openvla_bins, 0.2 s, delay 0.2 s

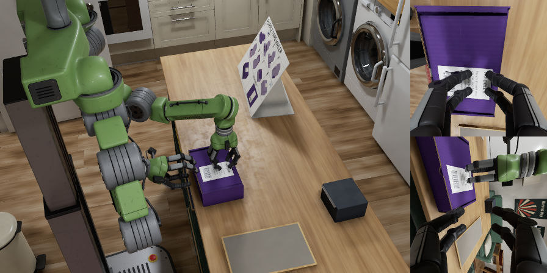R -51 122 1492, 89 14 43, 40 -70 -59, 50, tips 18 -33 147, 18 33 147, -18 33 147, -18 -33 147. L 67 96 1637, 1 76 65, 97 -16 17, 24, tips 18 20 147, 18 -20 147, -18 -20 147, -18 20 147. Base. Camera 2112, -5 -75 -66

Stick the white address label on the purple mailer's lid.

128 128 128 128 128 128 101 128 128 128 128 128 128 128 128 128 128 128 128 120 131 122 129 129 127 49 128 128 128 128 128 128 128 128 128 128 128 128 128 128 128
